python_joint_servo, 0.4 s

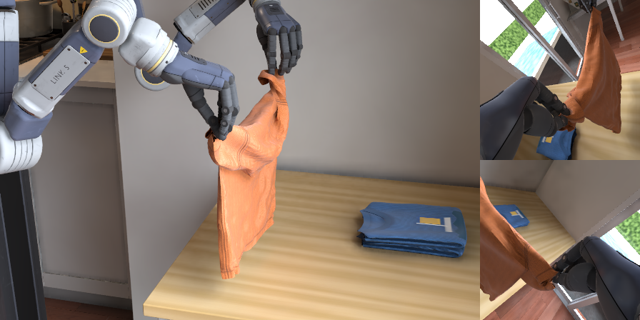R joints 47 20 -33 116 37 -87 -23, 477 -219 356, 19 8 -98, 89 42 21, 0, tips 13 45 125, 24 52 126, 3 45 124, -12 47 122, -28 49 110. L joints 9 26 11 103 44 -106 -53, 477 174 355, 12 -17 -98, -56 81 -20, 0, tips 13 -41 124, 23 -50 126, 4 -53 125, -13 -47 121, -27 -49 109. Torso joints 770. Base. Camera 789 -1219 707, -25 90 -36, 96 26 -1
right.servo_j([0.819, 0.346, -0.578, 2.022, 0.645, -1.523, -0.396])
right.gripper.move(0.000)
right.move_thumb(0.013, 0.045, 0.125)
right.move_index(0.024, 0.052, 0.126)
right.move_middle(0.003, 0.045, 0.124)
right.move_ring(-0.012, 0.047, 0.122)
right.move_little(-0.028, 0.049, 0.110)
left.servo_j([0.151, 0.457, 0.187, 1.797, 0.768, -1.856, -0.921])
left.gripper.move(0.000)
left.move_thumb(0.013, -0.041, 0.124)
left.move_index(0.023, -0.050, 0.126)
left.move_middle(0.004, -0.053, 0.125)
left.move_ring(-0.013, -0.047, 0.121)
left.move_little(-0.027, -0.049, 0.109)
torso.move(0.770)
base.move(0.000, 0.000, 0.000)

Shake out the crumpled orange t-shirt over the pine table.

right.servo_j([0.814, 0.364, -0.576, 2.026, 0.651, -1.536, -0.379])
right.move_thumb(0.019, 0.076, 0.109)
right.move_index(0.019, 0.032, 0.117)
right.move_middle(0.005, 0.039, 0.121)
left.servo_j([0.154, 0.471, 0.187, 1.802, 0.770, -1.870, -0.910])
left.move_thumb(0.019, -0.071, 0.110)
left.move_index(0.019, -0.032, 0.117)
left.move_middle(0.004, -0.046, 0.122)
torso.move(0.728)
